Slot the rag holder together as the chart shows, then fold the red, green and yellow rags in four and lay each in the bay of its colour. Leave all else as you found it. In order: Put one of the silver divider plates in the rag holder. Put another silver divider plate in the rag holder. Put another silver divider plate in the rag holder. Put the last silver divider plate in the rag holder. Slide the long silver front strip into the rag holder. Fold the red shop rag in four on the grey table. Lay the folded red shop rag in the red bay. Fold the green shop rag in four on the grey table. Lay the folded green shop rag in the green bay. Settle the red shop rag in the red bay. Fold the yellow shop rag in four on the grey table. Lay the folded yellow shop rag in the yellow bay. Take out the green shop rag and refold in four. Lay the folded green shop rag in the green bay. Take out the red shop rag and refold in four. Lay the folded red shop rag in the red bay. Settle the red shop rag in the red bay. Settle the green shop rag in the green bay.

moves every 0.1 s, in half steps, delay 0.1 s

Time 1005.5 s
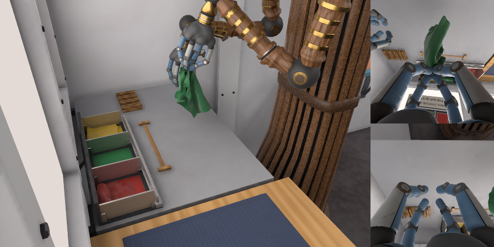C533 R493667609484599493460487409035t500473679i527500678m500527678r473500678e605607635 L501620545465594498586531459009t500515675i513501674m500487674r488501673e602612505

L427500468
L412500460
L405500456
L405500456
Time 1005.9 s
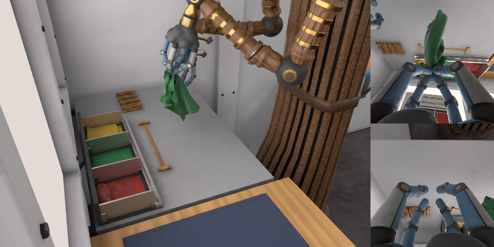C533 R493667609484599493460488409035t500473679i527500678m500527678r473500678e605607635 L483621537465594498586531459009t500515675i513501674m500487674r488501673e590609506

L407504457
L421520462
L442544472498500501500
L487568492499500498500t500496498
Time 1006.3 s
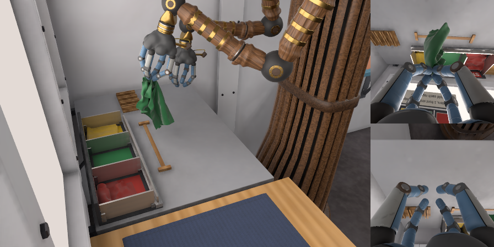C533 R493667609484599493460488409035t500473679i527500678m500527678r473500678e606607636 L465626529466594497586530459009t500515675i513501674m500487674r488501673e579605506

L531584510499500496500
L563586522499500496500
L575578529499500496500r507499496
L579572531500500493500
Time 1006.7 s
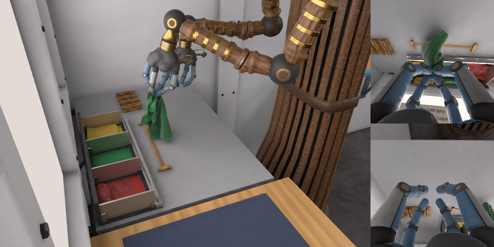C533 R493667609484599493460487409035t500473679i527500678m500527678r473500678e606607636 L475644533470595497587526459009t500515675i513501674m500487674r488501673e590609505

L579568531502500492500
L580566532502500492500
L582564531500500490500
L583562533502500489500
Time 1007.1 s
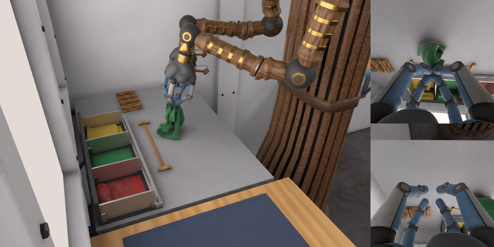C533 R493667609484599493460487409035t500473679i527500678m500527678r473500678e605607636 L492660540477597497589520459009t500515675i513501674m501487674r488501673e603612503

L583562533502502489500
L583564533502502489500
L583564533502500489500
L583564533500500490500
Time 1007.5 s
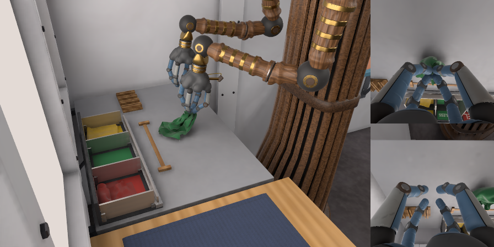C533 R493667609484599493460487409035t500473679i527500678m500527678r473500678e605607635 L510674548485599498590513459009t500515675i513501674m501487674r488501673e613613501

L580562532500500490500
L576558530501500487500
L567550527502500489500
L548536521502500492500
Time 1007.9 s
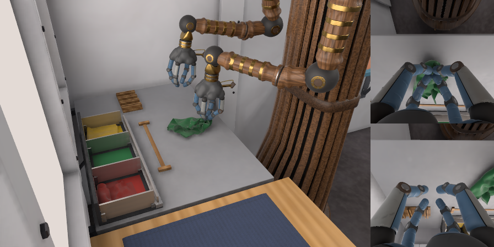C533 R493667609484599493460487409035t500473679i527500678m500527678r473500678e605607635 L527687555493600498591506459009t500515675i513501674m501487674r488501673e619614499

L530522511
L515508504
hold
hold
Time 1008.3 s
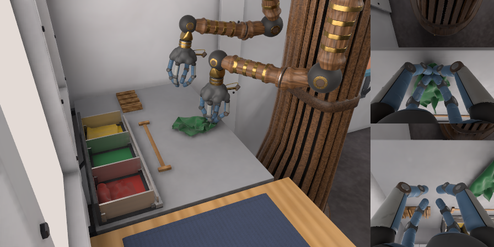C533 R493667609484599493460487409035t500473679i527500678m500527678r473500678e605607635 L531690557495600498591504459009t500515675i513501674m501487674r488501673e620614499

hold
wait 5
Li493499497m499507497r506499497
Lt500502500i501499500m499500500r498499500
Lt500513503i513499503m499487503r485499504
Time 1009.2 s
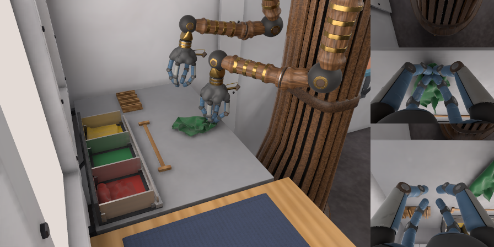C533 R493667609484599493460487409035t500473679i527500678m500527678r473500678e605607635 L531690557495600499591504459009t500515675i513500674m500486674r488501674e620614499

Lt500519504i521500505m500480505r478499505
Li520500505m500481505r480500505
Lm500488503
Lr495500501
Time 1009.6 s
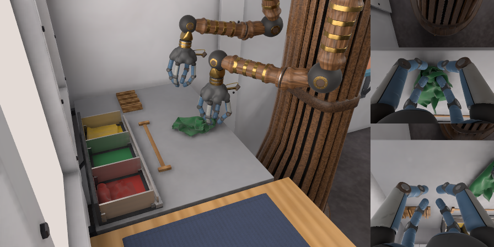C533 R493667609484599493460487409035t500473679i527500678m500527678r473500678e605607635 L531690557495600499591504459047t500534679i533500679m500467679r467500679e620614499

Lt500501500m500498500
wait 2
L502496499
L502488499
L502474499
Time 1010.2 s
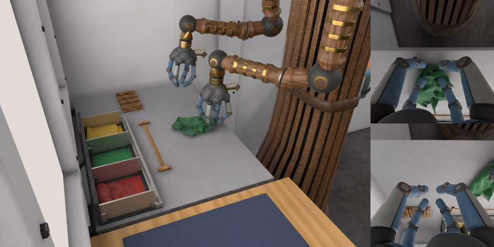C533 R493667609484599493460487409035t500473679i527500678m500527678r473500678e605607635 L531689557495600499591504459049t500535679i535500679m500466679r465500679e620614499

L502452499
L498436497499500498500t500497500i496500500m500503500r504500500
L480432489499502498500t500491500i494500500m500505500r505500500
L456440479501504497500t500495500m500505500r505500500
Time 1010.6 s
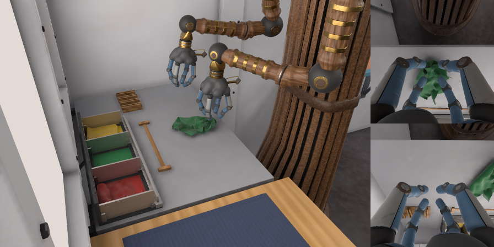C533 R493667609484599493460487409035t500473679i527500678m500527678r473500678e605607635 L530678556495600499591504459047t500533679i534500679m500467679r467500679e619614499

L433470469501504497500t500495500i494500500m500505500r506500500
L418498462499506496500t500497500i494500500m500505500r506500500
L414510459501506494500t500499500i498500499m500502499r502500499
L417510460502506496500t500495498i492500497m500508497r507500497
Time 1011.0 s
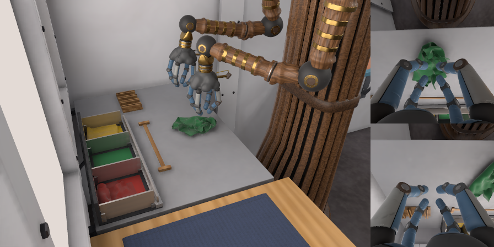C533 R493667609484599493460487409035t500473679i527500678m500527678r473500678e605607635 L514674549498600499589502455034t500526679i527500679m500472679r473500679e606613503

L426510463502506499500t500499500i499500500m500502500r501500500
L441506470500504500500t500496499i494500498m500505498r506500498
L459504479500502500500t500494497i489500495m500509495r511500495e467492513
L475502488t500501501i502500501m500499501r499500501
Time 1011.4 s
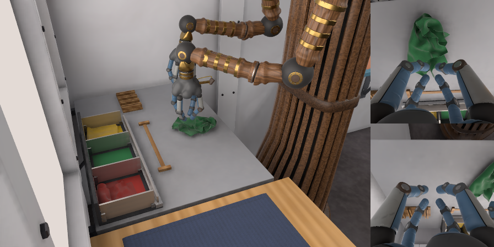C533 R493667609484599493460488409035t500473679i527500678m500527678r473500678e606607636 L499676542500600500588500452026t500523678i522500678m500477677r478500677e595610505

hold
L499498496
Li503500501
hold
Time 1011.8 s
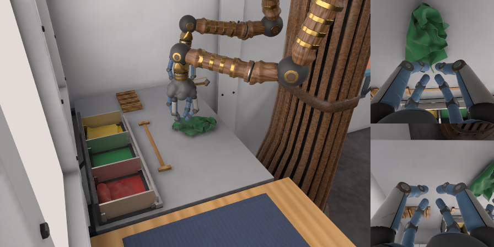C533 R493667609484599493460487409035t500473679i527500678m500527678r473500678e606607636 L496676541500600500587500451029t500525679i524500679m500476679r476500679e594610505

L503500501500502500500
L503508501
L504516502
L504526502
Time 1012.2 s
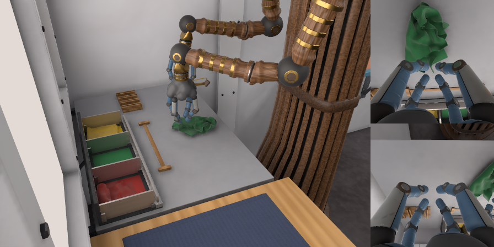C533 R493667609484599493460487409035t500473679i527500678m500527678r473500678e605607636 L497678541500600500587500451030t500525679i524500679m500476679r476500679e594610505

L504534502
L504540499
L502538499
L502528499
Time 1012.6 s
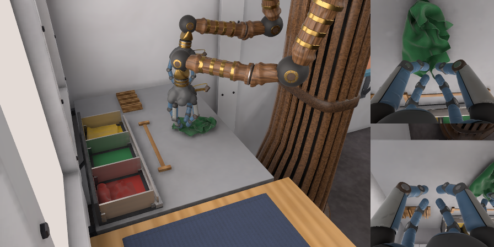C533 R493667609484599493460487409035t500473679i527500678m500527678r473500678e605607636 L497686542501600500587499451030t500525679i524500679m500476679r476500679e594610505

L503518498
hold
hold
hold
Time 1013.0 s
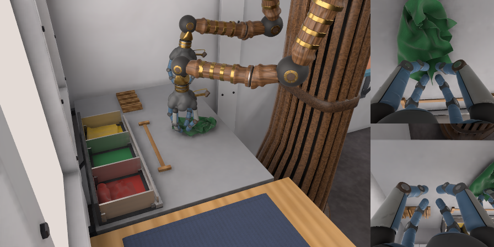C533 R493667609484599493460487409035t500473679i527500678m500527678r473500678e605607636 L497689542500600500587500451030t500525679i524500679m500476679r476500679e594610505

Lt500496500i497500500m500503500r503500500
Lt500494500i495500500m500505500r505500500
hold
Lt500494500i495500500m500505500r505500500
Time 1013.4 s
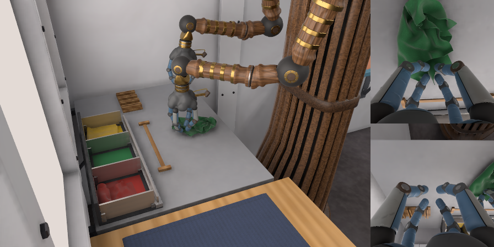C533 R493667609484599493460487409035t500473679i527500678m500527678r473500678e605607636 L497689542500600500587500451021t500520679i521500679m500479679r479500679e594610505

Lt500494500i495500500m500505500r505500500
Lt500494500i495500500m500505500r505500500
Lt500494500i494500500m500505500r506500500
Lt500494500i494500500m500506500r506500500
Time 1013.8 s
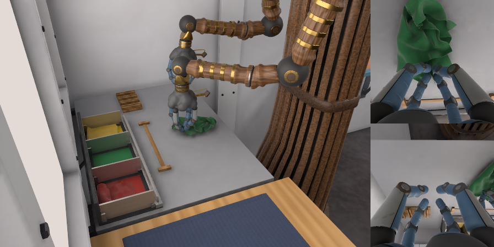C533 R493667609484599493460487409035t500473679i527500678m500527678r473500678e605607636 L497689542500600500587500451009t500513679i516500679m500484679r485500679e594610505

Lt500494499i494500499m500506499r506500499
Lt500493499i492501499m500507499r507500499
Lt500491499i491501498m499508498r508500498
Lt500491499i496501498m499503498r509500500
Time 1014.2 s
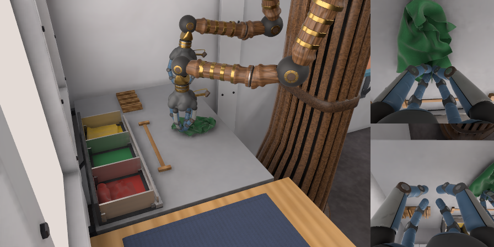C533 R493667609484599493460487409035t500473679i527500678m500527678r473500678e605607636 L497689542500600500587500451005t500511682i514499682m501486681r487501681e594610505

Lt500496497r511499499
Lt500492496i490502495m498508496r509499496
Lt500489494i486503493m499513494r512500491
Lt500488495i486502494
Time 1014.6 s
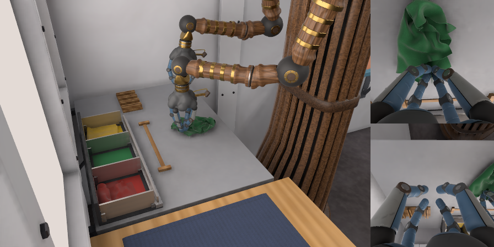C533 R493667609484599493460487409035t500473679i527500678m500527678r473500678e605607636 L497689542500600500587500451003t500509682i513498681m502487681r488500683e594610505

hold
hold
Lt500488494i485502493m498513494r514500492
L502496499t500484492i480502489m498519490r520500489
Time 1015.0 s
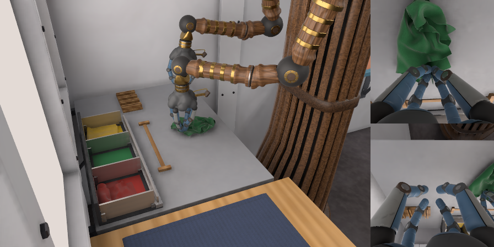C533 R493667609484599493460487409035t500473679i527500678m500527678r473500678e605607636 L497689542500600500587500451002t500509682i513498682m502487680r488500682e594610505

L502488499t500481489i476502485m498523487r524500485
L503480501t500480489i476502485m498523486
L503472501r524499485
L503464501i476502485
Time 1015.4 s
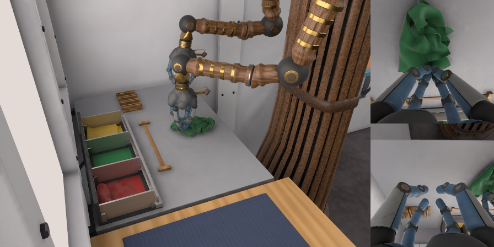C533 R493667609484599493460487409035t500473679i527500678m500527678r473500678e605607636 L497685542500600500587500451001t500509683i512498681m502488680r489501681e595610505

L502468499
L502476499
L500486500
L502494499
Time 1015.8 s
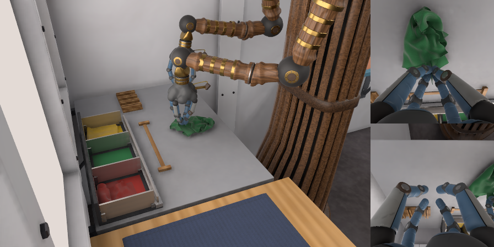C533 R493667609484599493460487409035t500473679i527500678m500527678r473500678e605607636 L497680542500600500587500451002t500509683i512498681m502488680r489501681e595610505

hold
hold
L503494491504500502500
L508490480506500505500
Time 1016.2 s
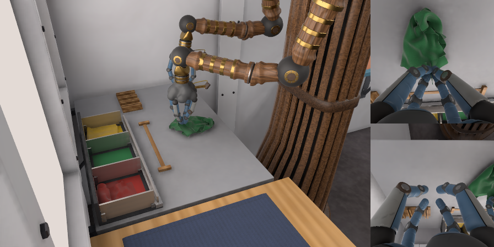C533 R493667609484599493460487409035t500473679i527500678m500527678r473500678e605607636 L497679541500600501587501451002t500509683i512498681m502488681r489500681e595610505

L513482467510500508500
L519476453513500513500
L525478434520500515500
L530486416523500516500
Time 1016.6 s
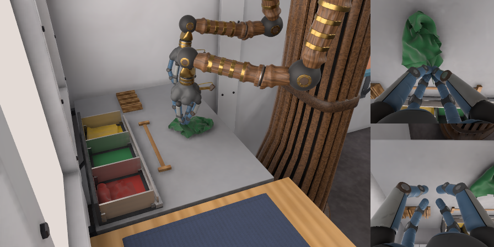C533 R493667609484599493460487409035t500473679i527500678m500527678r473500678e605607636 L500675532491599511586513451002t500509683i512498681m502487681r489500681e608613499

L533504410523500513500
L533520410522500511500
L528524420520500508500
L525520437516500506500
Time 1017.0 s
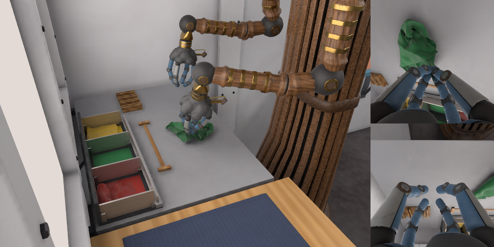C533 R493667609484599493460487409035t500473679i527500678m500527678r473500678e605607635 L507678514483595528584529455001t500508682i512498681m502487681r489500681e623614495

L517514457511500505500
L511510473505500504500
L507504488
hold
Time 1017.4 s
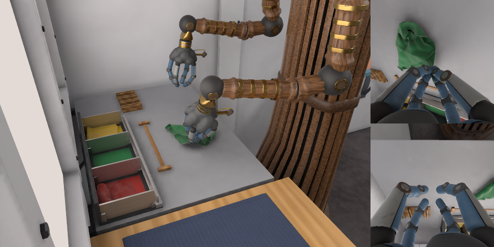C533 R493667609484599493460487409035t500473679i527500678m500527678r473500678e605607635 L509680507480593533584533456001t500508682i512498681m502487681r489500681e626613494

hold
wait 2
R500500490500498500500t500501500i499500500m500499500r501500500
R499502477500494500500t500503499i497500499m500496499r504500499
R492506457503486498500t500501500i499500500m500499500r501500500 L502498499
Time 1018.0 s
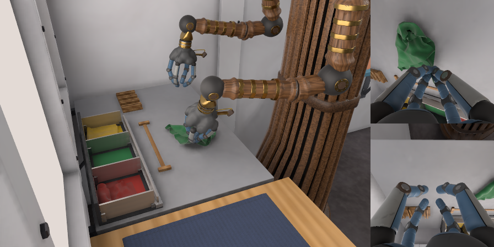C533 R493668607484599493461487409034t500473679i527500678m500527678r473500679e604607635 L509680507480593532584533456001t500508682i512498681m502487681r489500681e627613494

R489510437504480495500t500502499i497500499m500496499r504500499
R484514416504476495500t500499501i500500501m500501501r499500501
R481514404504472495500 L502500499503500501500
R482516399505468494500
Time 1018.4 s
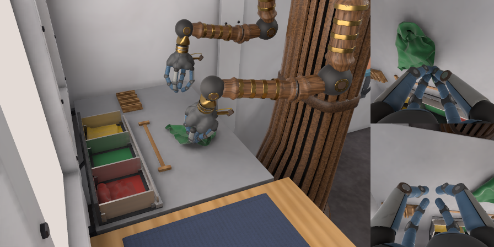C533 R490671592489599494476491403030t500474678i525500678m500524678r475500678e594611629 L509680507480593532584533456001t500508682i512498681m502487681r489500681e626613494

R481516397505468494500
R481516397505468494500 L503498501
R479514398505468494500
R480514400505468494500
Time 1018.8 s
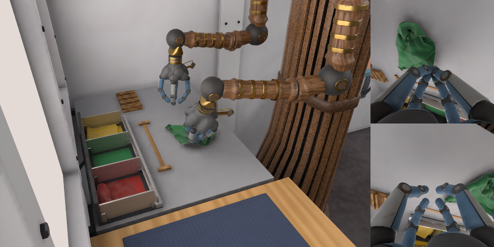C533 R485675570495600496500496400032t500473679i526500679m500525679r474500679e580613617 L509680507480592533584533457001t500508682i512498681m502487681r489500681e627613494

R481516401504470495500
R485524418502476496500
R490532439503482498500
R496532466502490499500
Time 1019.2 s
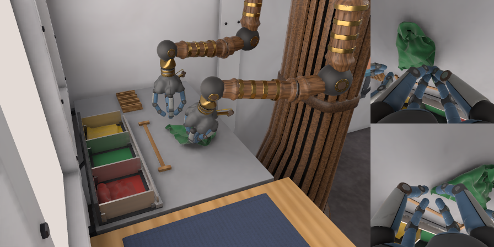C533 R481680550500600499521499402032t500473679i526500679m500525679r474500679e570613604 L509680507480592533584533457001t500508682i512498681m502487681r489500681e627613494

R499526488
R501514502498500501500
hold
hold
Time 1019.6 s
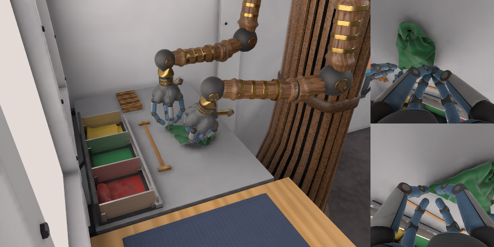C533 R481684547501600500524499403032t500473679i526500679m500525679r474500679e569613603 L509680507480592533584534457001t500508682i512498681m502487681r489500681e627613494

hold
hold
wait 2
R502500503
hold
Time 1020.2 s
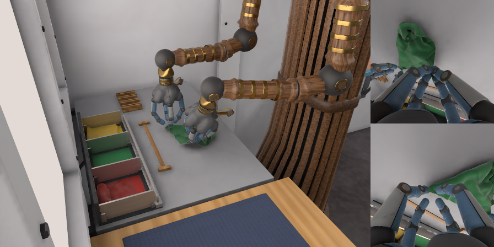C533 R481685547500600499523499403032t500473679i526500679m500525679r474500679e569613603 L509680507480592533584534457001t500508682i512498681m502487681r489500681e627613494

hold
hold
R500504500
R500514500
R500524500
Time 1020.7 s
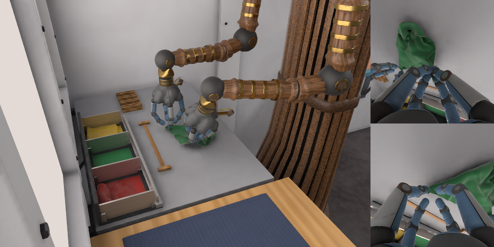C533 R481686548500600499523499403032t500473679i526500679m500525679r474500679e569613603 L509680507480592533584534457001t500508682i512498681m502487681r489500681e627613494

R500530500
R503526501
R503518501
hold
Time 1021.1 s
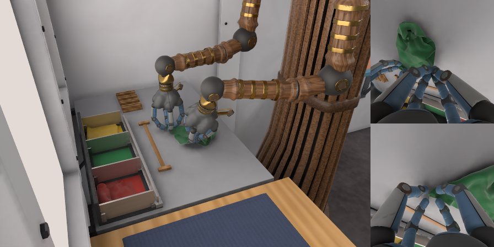C533 R481692547501600499523499403032t500473679i526500679m500525679r474500679e569613603 L509680507480592533584534457001t500508682i512498681m502487681r489500681e627613494

hold
Rm499501500
Rt500506500i496500500m499496500r505500500
hold
Rt500506500i496500501r505500500
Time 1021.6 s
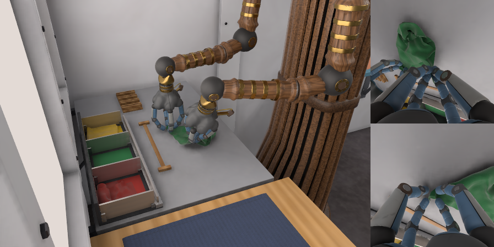C533 R481692547500600499523499403026t500478679i523500679m500523679r477500679e569613603 L509680507480592533584534457001t500508682i512498681m502487681r489500681e627613494

Rt500506499i496500500m500495500r506500499
Rt500506500i495500500r505500500
Rt500506500i495499500m500495500r505500500
Rt500506499i494499500m500495500r505500500
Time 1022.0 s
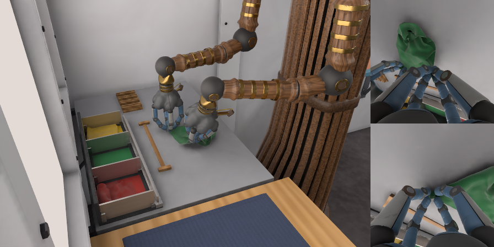C533 R481692548500600499523499403017t500482680i520502679m500519679r483500679e569613603 L509680507480592533584534457001t500508682i512499681m502487681r489500681e627613494

Rt500503499i494498500m500495500r506500500
Ri494499500m500494500r506500500
Ri494499499m500494499r506500499
Ri493500499m500493499r508500499
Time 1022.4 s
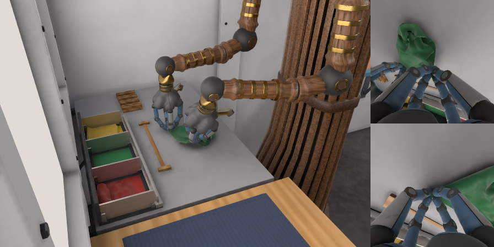C533 R481692547500600499523499403011t500484680i514500680m500514680r487499680e569613603 L509680507480592533584534457001t500508682i512499681m502487681r489500681e627613494

Rt500501499i493500499m500495499r509501500
Ri498500499m500498499r509501500
Rt500506498i492500496m500492496r508501495
Rt500508497i490500494m500490495r508501493
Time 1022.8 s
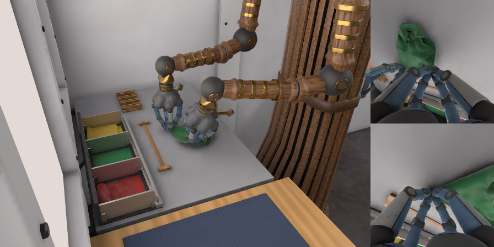C533 R480691547500600499523499403009t500484680i513500681m500513680r492499682e569613603 L509680507480592533584534457001t500508682i512499681m502487681r489500681e627613494

Rr507501493
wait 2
Rt500507497i489499494m501490495r509501495
R501502502t500511494i483499490m501485491r515501491
R501494502t500514492i479499487m501481488r519501488
